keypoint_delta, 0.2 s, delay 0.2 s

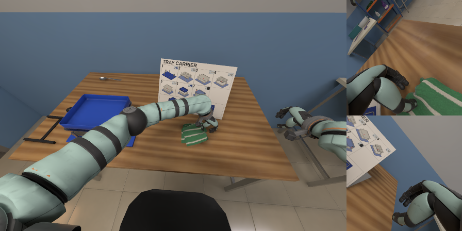R 416 372 268, 9 94 33, 25 -34 91, 25, tips 13 21 104, 18 58 105, 3 58 106. L 178 544 330, -18 98 1, -98 -18 7, 32, tips 13 -17 104, 17 -62 106, 4 -61 105. Base. Head 4 44. Camera 582, -1 78 62, 100 1 0

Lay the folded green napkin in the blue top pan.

R500500500501498504499501496t500500500i500501500m500500500 L488455501513510499551498497t500509501i500491499m500491500 B500500500 E499500
